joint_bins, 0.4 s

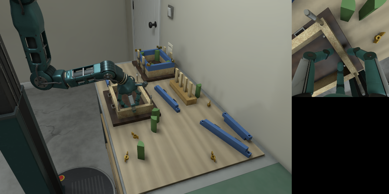R joints 14 -11 112 25 -63 130, 407 -49 77, 16 -11 -98, -87 -48 -9, 43, tips 0 -30 153, 26 15 152, -26 15 152. Torso joints 837. Base. Camera 216 -878 709, 25 79 -56, 95 -31 -2

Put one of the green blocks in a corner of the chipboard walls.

128 140 157 118 88 146 77 128 128 128 128 128 128 128 128 128 128 128 128 128
